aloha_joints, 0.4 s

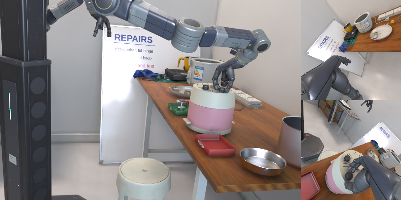R joints 71 74 -70 35 100 -100 -107, 425 -547 208, 0 0 -100, 31 95 0, 32, tips 15 24 124, 24 71 125, 6 71 125, -10 40 66, -22 39 59. L joints 48 66 -58 108 47 -97 37, 513 217 348, 0 0 -100, -100 0 0, 96, tips 15 12 123, 23 -106 124, 6 -106 125, -10 -40 66, -21 -39 60. Torso joints 638. Base. Camera -701 -907 460, 81 51 -28, 55 -83 9
[0.841, 1.159, -1.021, 1.879, 0.815, -1.700, 0.650, 1.00, 0.015, 0.012, 0.123, 0.023, -0.106, 0.124, 0.006, -0.106, 0.125, -0.010, -0.040, 0.066, -0.021, -0.039, 0.060, 1.244, 1.294, -1.230, 0.616, 1.748, -1.748, -1.875, 0.34, 0.015, 0.024, 0.124, 0.024, 0.071, 0.125, 0.006, 0.071, 0.125, -0.010, 0.040, 0.066, -0.022, 0.039, 0.059, 0.638, 0.000, 0.000, 0.000]

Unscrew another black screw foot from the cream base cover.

[0.843, 1.155, -1.023, 1.882, 0.812, -1.699, 0.650, 1.00, 0.015, 0.012, 0.123, 0.023, -0.106, 0.124, 0.006, -0.106, 0.125, -0.010, -0.041, 0.066, -0.021, -0.039, 0.060, 1.434, 1.217, -1.225, 0.909, 1.721, -1.520, -1.438, 0.33, 0.014, 0.021, 0.125, 0.024, 0.071, 0.126, 0.006, 0.071, 0.125, -0.010, 0.040, 0.065, -0.021, 0.039, 0.060, 0.639, 0.000, 0.000, 0.000]
